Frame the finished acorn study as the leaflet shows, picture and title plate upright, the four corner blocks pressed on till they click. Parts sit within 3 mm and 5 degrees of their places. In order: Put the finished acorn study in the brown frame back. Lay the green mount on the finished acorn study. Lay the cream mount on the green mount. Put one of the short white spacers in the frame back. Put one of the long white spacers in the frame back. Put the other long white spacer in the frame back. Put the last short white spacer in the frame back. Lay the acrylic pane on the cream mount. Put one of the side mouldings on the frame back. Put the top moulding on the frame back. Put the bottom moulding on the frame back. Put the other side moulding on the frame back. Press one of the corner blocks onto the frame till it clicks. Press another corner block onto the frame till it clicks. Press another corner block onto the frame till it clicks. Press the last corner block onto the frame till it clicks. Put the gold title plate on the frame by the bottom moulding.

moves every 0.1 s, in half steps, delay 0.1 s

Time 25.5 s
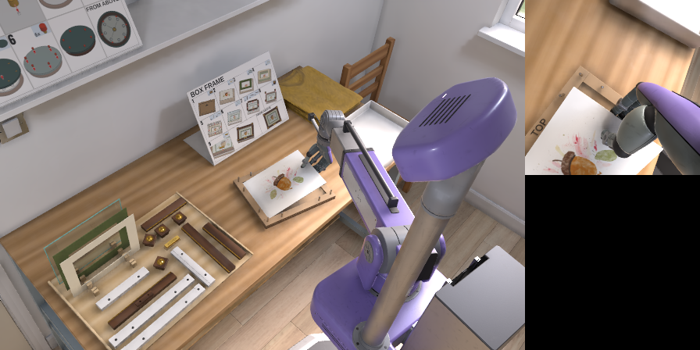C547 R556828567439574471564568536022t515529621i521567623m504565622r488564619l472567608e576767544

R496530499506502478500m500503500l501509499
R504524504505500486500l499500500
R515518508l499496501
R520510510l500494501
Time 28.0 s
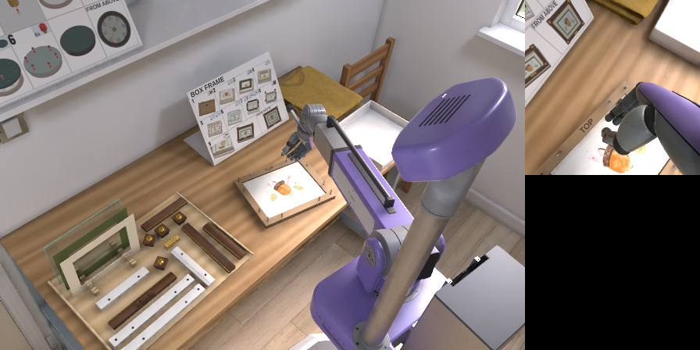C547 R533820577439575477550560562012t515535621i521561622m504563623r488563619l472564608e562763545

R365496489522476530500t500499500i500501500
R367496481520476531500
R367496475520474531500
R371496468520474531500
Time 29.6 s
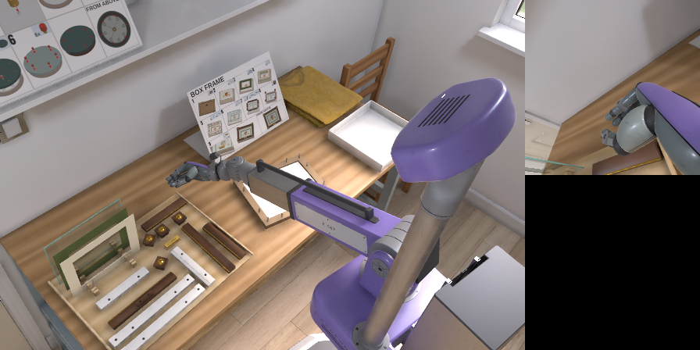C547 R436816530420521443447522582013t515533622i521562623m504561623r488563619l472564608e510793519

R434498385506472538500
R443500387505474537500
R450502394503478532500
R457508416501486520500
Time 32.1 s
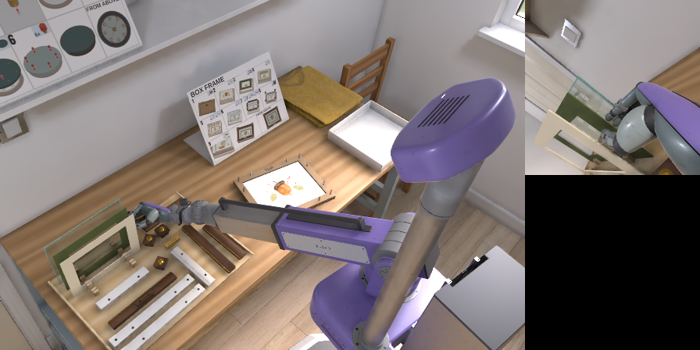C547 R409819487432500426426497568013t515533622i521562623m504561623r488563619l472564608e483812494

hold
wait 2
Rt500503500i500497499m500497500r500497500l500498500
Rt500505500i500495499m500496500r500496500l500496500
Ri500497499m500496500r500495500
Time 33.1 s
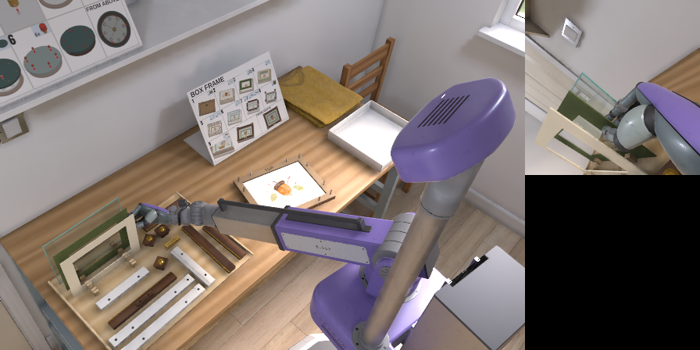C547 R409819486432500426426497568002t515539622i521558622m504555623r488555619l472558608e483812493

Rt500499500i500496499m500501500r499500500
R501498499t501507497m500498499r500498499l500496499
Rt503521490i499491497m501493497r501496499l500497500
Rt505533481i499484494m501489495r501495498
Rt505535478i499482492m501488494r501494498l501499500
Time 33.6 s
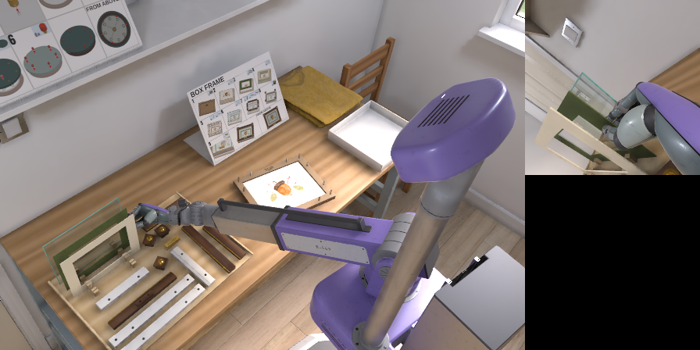C547 R409819486432500426426497568000t515541622i521554621m504554623r487554620l472553607e483812493

R503498500501500501500t505536478i498482492m501487494r501494497l501498499
R503496500505500507500
R503498500508500509500i499481491
R503498500511500512500m497487493r500495498
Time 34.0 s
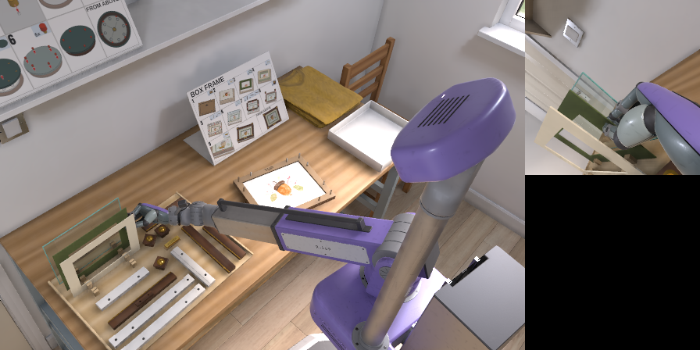C547 R409819486432500426426495568000t516542622i521553620m508553623r488553619l473552606e482813493

R503496500511500512500m497486493r500496499l500507501
R501496501509500511500
R501490501506500508500
R503476500500498506500i499479490m502489494l500504501
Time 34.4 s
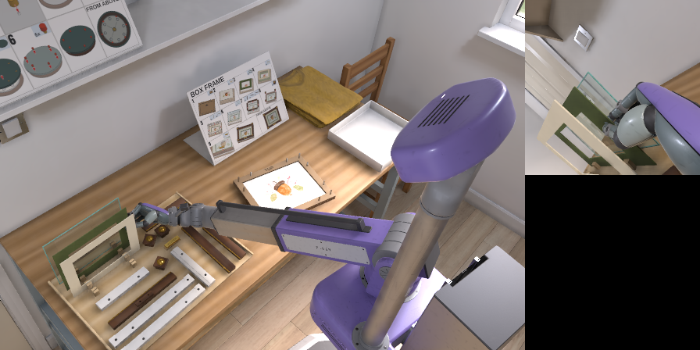C547 R409819486432500426427484567000t516542622i521554621m503552623r488551619l473556607e482815493

R503460500499498504500
R503452500496498504500
R509444508496500504500l500499500
R521434519495500503500
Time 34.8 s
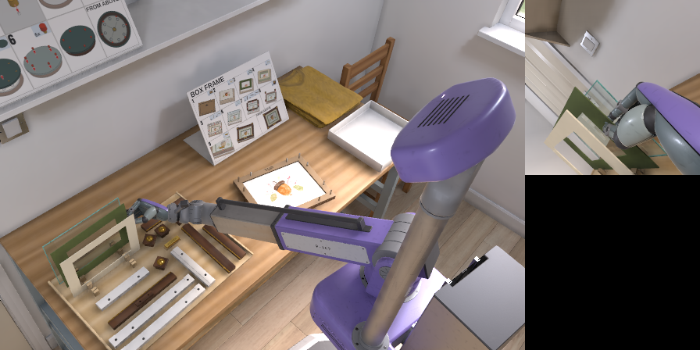C547 R409812486433497426427482566000t515542622i520554621m502551623r488550619l473560608e481811494

R535424533
R545416546i499478490l500498500
R551414554
R556414555
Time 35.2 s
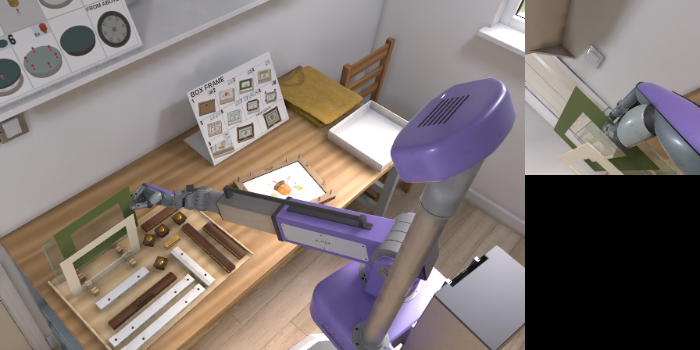C547 R414798493433495426427482567000t516542622i520554621m502551623r488549618l473558608e487799499

R554412556m503489494r500499500l500498500
R554412556
R553412555
R556412555
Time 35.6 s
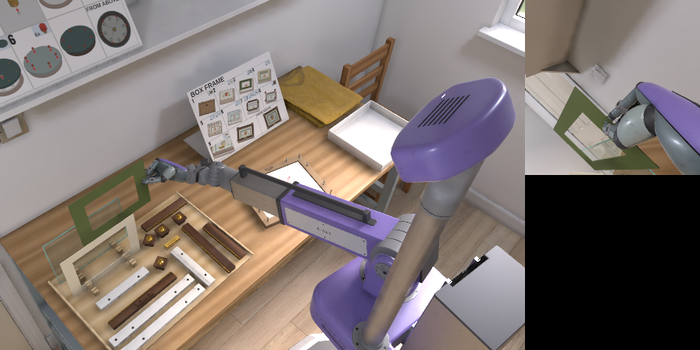C547 R425780504433495426427482566000t516542622i521554621m502551623r488550619l473556607e497784508

R554414556t504535478m503488494l500498500
R556418561499500499500
R558436568497504492500
R558466576493510483500
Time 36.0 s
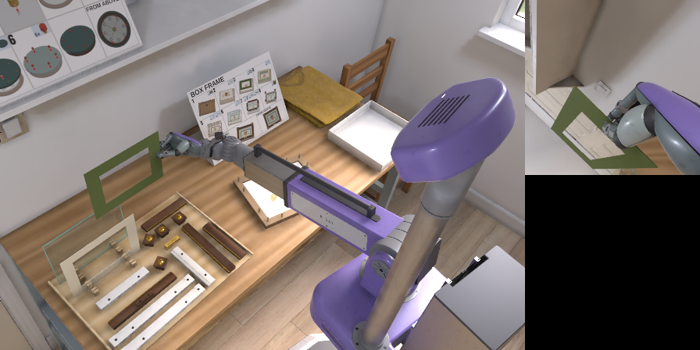C547 R435764516433496426427483567000t517542622i521554621m508552623r488550619l473554607e506770517

R557494580490516475500
R557510580487518470500
R561516576487518467500t502535478i498479490l500499500
R567518573487518467500
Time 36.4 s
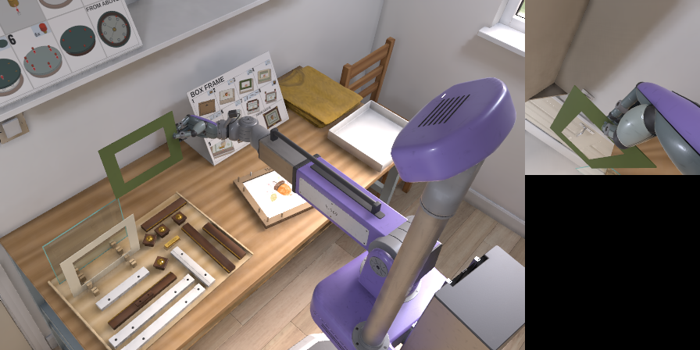C547 R446761533426503432432499574000t517542622i522554621m508552623r488550619l473554607e518761526

R570518568485516468500
R574518564485516468500m497487492r500498499l500499500
R580518561485518468500
R584518556484518470500
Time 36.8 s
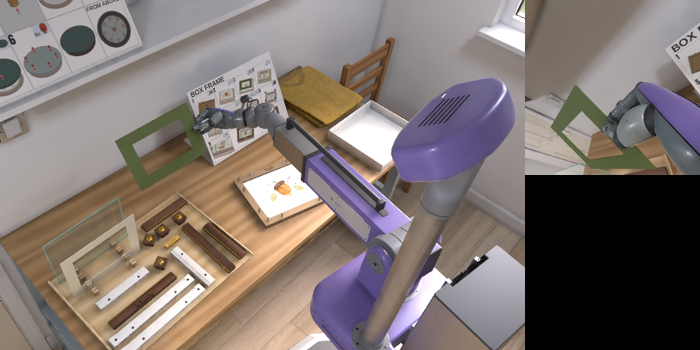C547 R460766547421514440444521580000t517542622i521554621m507552623r488549619l473553607e529755533

R586518550483516471500m501488494r501499500l500499500
R590518546481516470500
R596518543481518470500
R600518538481518470500
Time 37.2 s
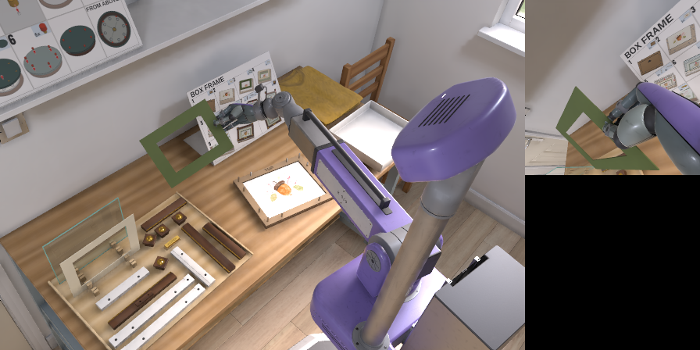C547 R477770559418525448461542582000t515542622i521554621m503551623r488549619l473552607e542749539

R601520531480516471500
R603520525478516470500
R605520521477516472500
R607520515477516472500
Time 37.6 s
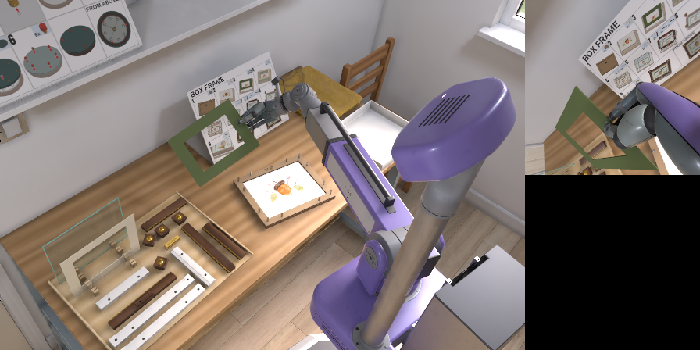C547 R497775567418535454481559578000t515542622i521554621m503551623r488549619l473552607e554744542

R608520511476514473500
R608520505476514473500
R609520498474516475500
R609520492474516475500
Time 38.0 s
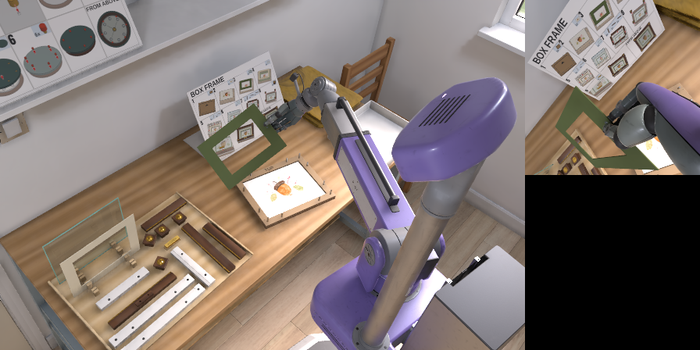C547 R520780570420543458503573568000t515542622i521554621m503551623r488549619l473552607e567741546

R610520488473516476500
R609520482472514478500
R601524480475514480500
R585530480478512483500
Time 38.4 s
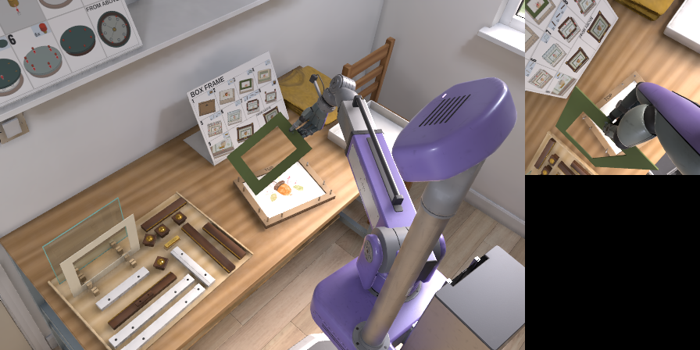C547 R542784568423548459524582552000t515542622i521554621m503551623r488549619l473552607e580740547

R558534482484506488500
R528536490491502492500
R507530495t502534479i499478490m502488493l500499500
hold
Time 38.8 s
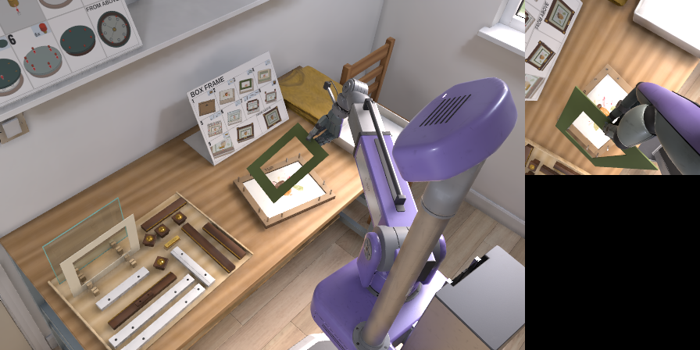C547 R555791566424551459534585541000t515542622i521554621m503551623r488549619l473552607e588744547

R500504500
hold
Rm497487492l500499500
hold
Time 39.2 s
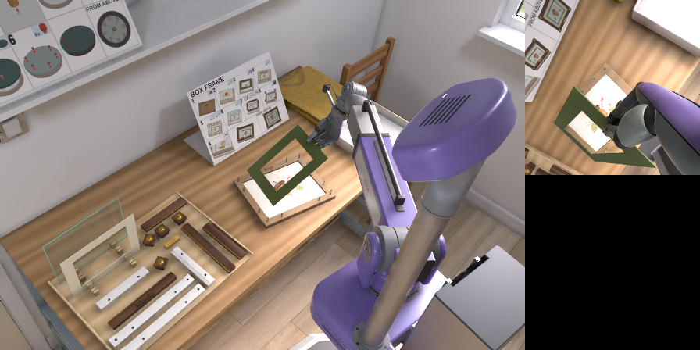C547 R555794566425551458535585540000t516542622i521553621m508552623r488549619l473551606e587746547

hold
R499498499
R497498497
hold
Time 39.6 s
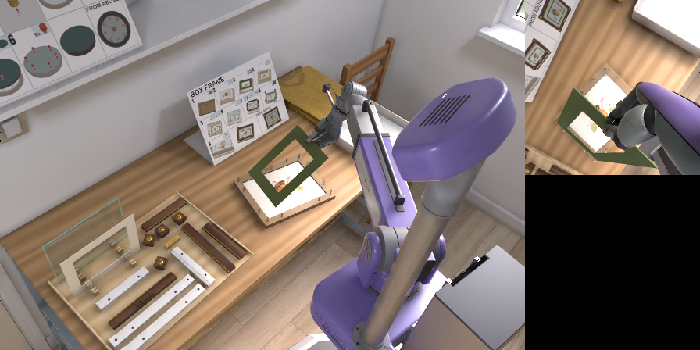C547 R555794566425551458535584541000t515542622i521553621m506552623r488549619l473550606e587745547

hold
hold
R500516497499500501500
R497536497499502504500
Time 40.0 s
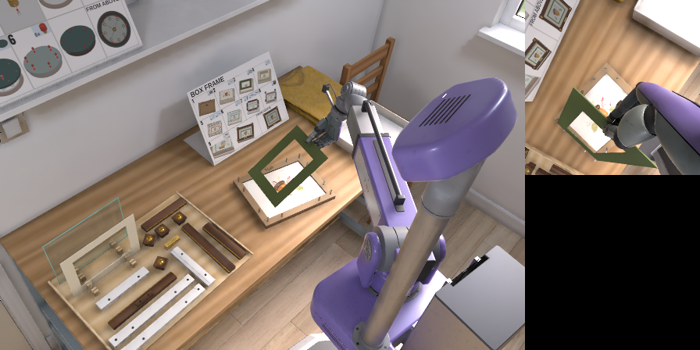C547 R555794565425551458535585541000t515542622i521553621m506551623r488549619l473550606e587745547

R494548498499502504500
R494548495497502503500
R494540495
R494530495
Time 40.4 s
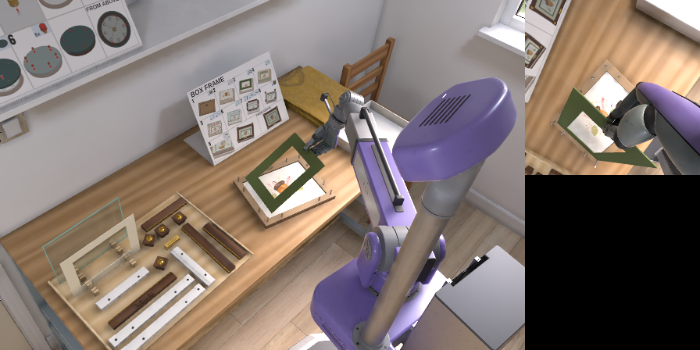C547 R553803565423548458533586539000t515542622i521553621m506552623r488549619l473550606e587753547

R496516496
hold
hold
hold
R497500497
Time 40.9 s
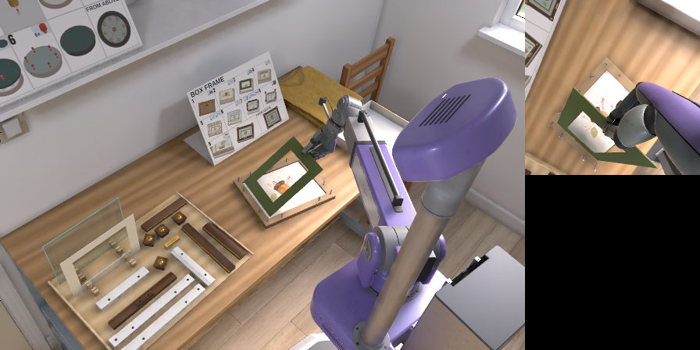C547 R553806564423548458533586539000t515542622i521553621m506552623r488549619l473550606e586757546

R496500496t503535478i499480490m500487493l500499500
R496504496
R499506499
R500508500m503490495l500499500
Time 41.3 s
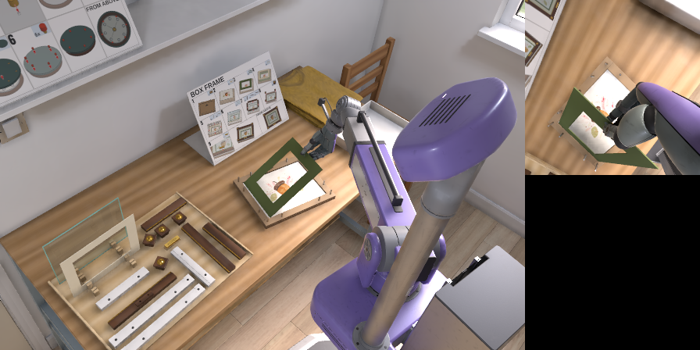C547 R552807564423549458533586539000t515542622i521554621m502551622r488549619l473549606e586757546

R501508499
R504514501
R507518504m501488493
R510520504
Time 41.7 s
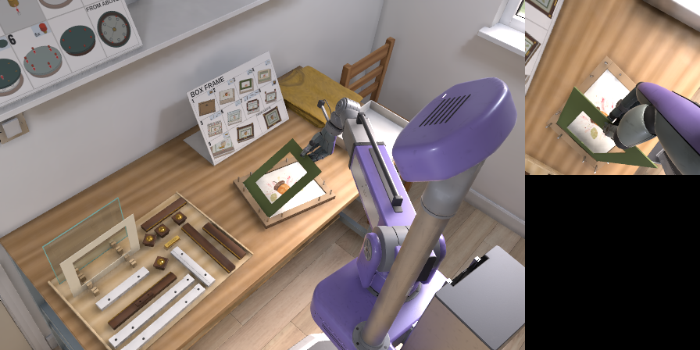C547 R552809564423548458533586539000t515542622i521554621m505552623r488550619l473549606e586759546

R510520504499500501500
Rm499486492r500498499
R503504500
hold
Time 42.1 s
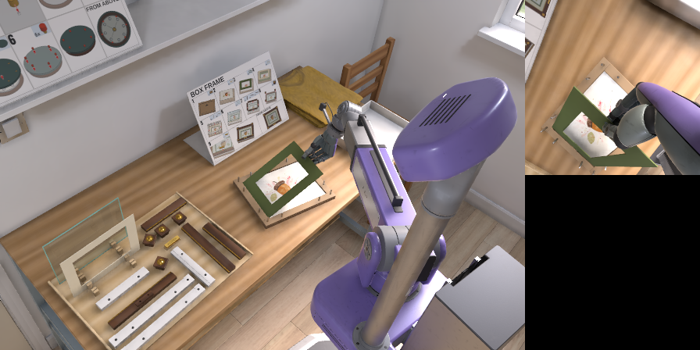C547 R554813565423547458532587538000t516542622i521554621m506552623r488550619l473548606e587763548

R500500497t503535479m502489495
hold
R501504499502500494500t501519491i500489496m501495498r500499500
R504514501504502487500t500499500i500499500m498499499r500499500
